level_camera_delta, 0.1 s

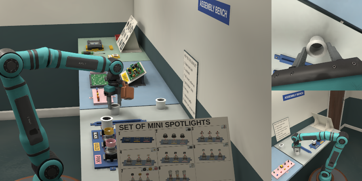R -123 808 2093, 0 100 0, 71 0 70, 59. Base. Camera 858, 0 33 95, 100 1 0

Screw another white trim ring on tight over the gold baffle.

R500491500500500500493 B500500500
